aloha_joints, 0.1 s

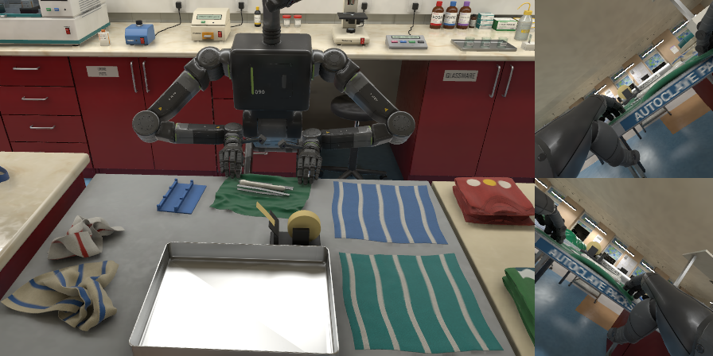R joints 59 42 -98 133 -42 -90 93, 451 -92 780, 74 7 -67, 67 6 74, 72, tips 15 3 125, 21 90 126, 4 90 125, -13 91 122, -27 92 108. L joints 56 47 -91 131 -42 -81 94, 476 119 778, 75 -6 -66, -66 6 -75, 74, tips 15 -3 124, 21 -92 125, 4 -92 125, -12 -91 121, -28 -92 108. Torso joints 169. Base. Camera 1700 85 1520, -86 -5 -51, -6 100 0
[0.970, 0.827, -1.593, 2.288, -0.731, -1.414, 1.649, 0.77, 0.015, -0.003, 0.124, 0.021, -0.092, 0.125, 0.004, -0.092, 0.125, -0.012, -0.091, 0.121, -0.028, -0.092, 0.108, 1.028, 0.733, -1.713, 2.330, -0.736, -1.566, 1.630, 0.75, 0.015, 0.003, 0.125, 0.021, 0.090, 0.126, 0.004, 0.090, 0.125, -0.013, 0.091, 0.122, -0.027, 0.092, 0.108, 0.169, 0.000, 0.000, 0.000]

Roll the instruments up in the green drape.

[0.965, 0.829, -1.595, 2.296, -0.733, -1.419, 1.645, 0.75, 0.015, -0.003, 0.124, 0.021, -0.090, 0.125, 0.004, -0.090, 0.125, -0.012, -0.091, 0.121, -0.028, -0.093, 0.108, 1.029, 0.733, -1.712, 2.328, -0.731, -1.564, 1.630, 0.72, 0.015, 0.003, 0.125, 0.021, 0.086, 0.125, 0.004, 0.088, 0.125, -0.013, 0.091, 0.122, -0.027, 0.092, 0.108, 0.169, 0.000, 0.000, 0.000]
